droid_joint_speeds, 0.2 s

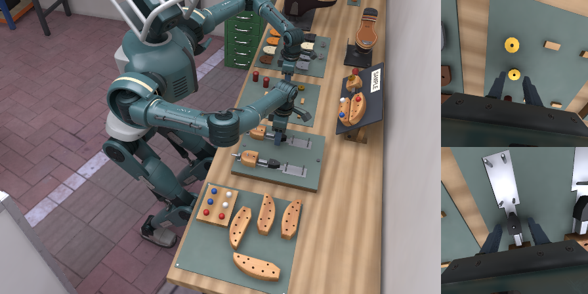R joints 97 11 -102 83 -81 80 -112, 473 4 33, 0 0 -100, 5 -100 0, 57. L joints 98 64 -101 108 92 -85 47, 433 307 42, 0 0 -100, 5 -100 0, 37. Torso joints 263. Base. Camera 605 -991 1058, -23 63 -74, 94 33 -1

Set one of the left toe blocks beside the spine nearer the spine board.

[0.10, 0.01, 0.08, 0.01, 0.08, 0.11, -0.01, 0.48, 0.00, 0.00, 0.00, 0.00, 0.00, 0.00, 0.00, 0.67, 0.000, 0.000, 0.000, 0.00]
